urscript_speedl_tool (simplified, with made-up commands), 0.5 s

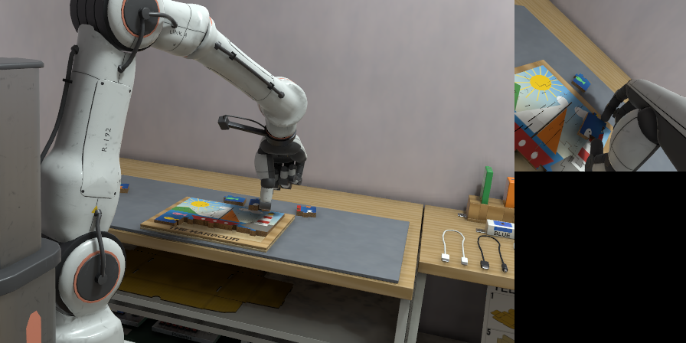R 50 383 1245, 1 100 2, 10 -2 99, 23, tips 24 37 155, 24 98 157, 9 64 89, -14 60 80, -31 59 73. Base. Camera 434, 2 24 97, 100 -8 0

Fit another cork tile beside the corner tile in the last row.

speedl(in_tool([0.161, -0.079, 0.000, 0.03, 0.03, -1.45]), a=5)
rq_move(240)
set_thumb([0.000, 0.000, 0.000])
set_index([0.000, 0.000, 0.000])
set_middle([0.000, 0.000, 0.000])
set_ring([0.000, 0.000, 0.000])
set_little([0.000, 0.000, 0.000])
set_base([0.000, 0.000, 0.000])
